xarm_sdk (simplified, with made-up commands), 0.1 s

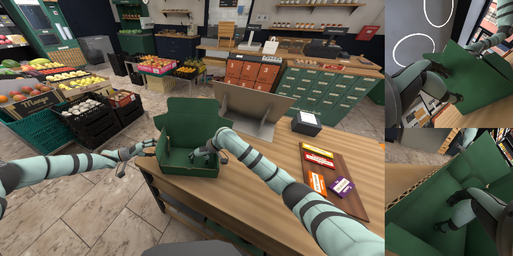R 471 -62 875, 0 0 -100, 21 98 0, 55, tips 13 5 105, 18 73 105, 4 73 105. L 504 138 943, 24 -84 -49, -13 47 -87, 54, tips 13 -6 105, 18 -72 106, 4 -73 105. Base. Camera 122 -4 1417, 74 -5 -67, -6 -100 1
right.set_servo_cartesian([470.5, -61.9, 874.6, 179.9, 0.1, 167.9])
right.set_gripper_position(578)
right.move_thumb(12.6, 5.4, 104.7)
right.move_index(18.1, 73.1, 105.3)
right.move_middle(3.6, 72.6, 104.9)
left.set_servo_cartesian([504.4, 137.6, 942.8, -119.1, 0.0, -163.9])
left.set_gripper_position(567)
left.move_thumb(12.9, -6.1, 104.8)
left.move_index(17.7, -72.0, 105.6)
left.move_middle(3.5, -72.9, 105.2)
base.move(0.0, 0.0, 0.0)

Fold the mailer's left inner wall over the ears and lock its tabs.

right.set_servo_cartesian([470.3, -62.7, 867.1, 180.0, -0.1, 168.0])
right.set_gripper_position(589)
right.move_thumb(12.5, 6.0, 105.1)
right.move_index(18.8, 73.9, 106.1)
right.move_middle(3.4, 75.4, 106.8)
left.set_servo_cartesian([503.4, 122.6, 951.6, -121.8, -0.2, -163.9])
left.set_gripper_position(573)
left.move_thumb(13.0, -5.8, 104.8)
left.move_index(17.3, -73.7, 105.7)
left.move_middle(3.6, -73.1, 105.2)
base.move(0.0, -0.1, 0.0)
